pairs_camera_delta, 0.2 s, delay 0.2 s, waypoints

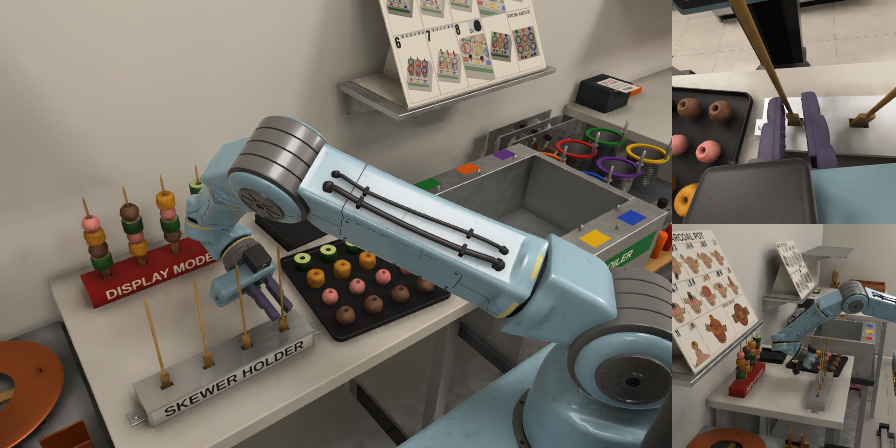R -83 126 848, 64 71 -30, -72 40 -57, 15. Base. Camera 669, 0 -82 -57

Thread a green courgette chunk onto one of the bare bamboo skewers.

position x=-7 y=-14 z=+4 rotation rx=+4.7 ry=-3.0 rz=+3.9 | base forward=+0 left=+0 turn_left=+0.0
